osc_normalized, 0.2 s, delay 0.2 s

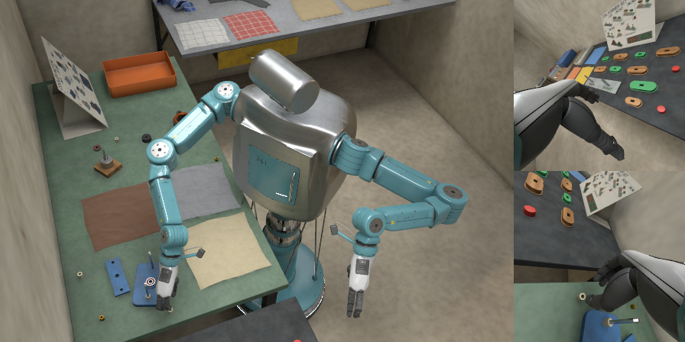R 627 -51 85, 0 1 -100, 96 27 0, 29, tips 15 25 124, 21 69 125, 4 69 125. L 400 430 282, 0 0 -100, -88 -47 0, 96, tips 15 12 123, 21 -106 124, 4 -106 125. Base. Camera 1139 559 1512, -58 -36 -73, -55 83 3

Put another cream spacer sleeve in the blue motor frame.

[-0.001, -0.001, -0.074, 0.000, 0.000, 0.000, 0.38, 0.000, 0.000, 0.000, 0.000, 0.000, 0.000, 0.000, 0.000, 0.000, 0.000, 0.000, 0.000, 0.000, 0.000, 0.000, -1.00, 0.000, 0.000, 0.000, 0.000, 0.000, 0.000, 0.000, 0.000, 0.000, 0.000, 0.000, 0.000]
